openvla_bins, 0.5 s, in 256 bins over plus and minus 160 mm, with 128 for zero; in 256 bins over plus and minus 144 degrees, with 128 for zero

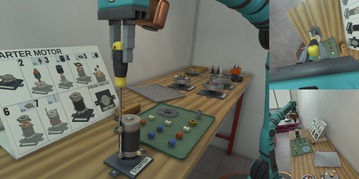R -28 -73 403, -3 96 29, -67 -23 70, 30. Camera 339, 3 -96 -29

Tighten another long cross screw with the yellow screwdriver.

126 128 128 129 79 113 53
